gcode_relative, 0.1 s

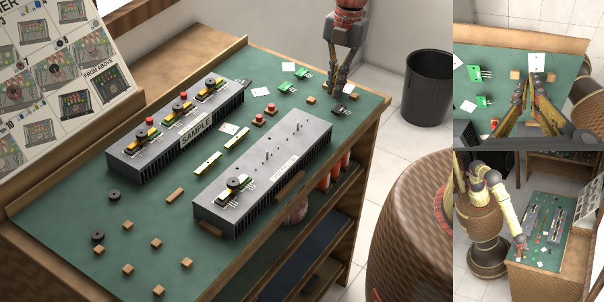R 42 -559 34, 13 13 -98, -70 72 1, 4. Base. Camera 616 502 890, -20 -72 -67, -96 28 -2

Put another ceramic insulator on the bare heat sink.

G91 G1 X-5.6 Y1.8 Z-0.1 A0.1 B0.0 C-0.2 S6.8
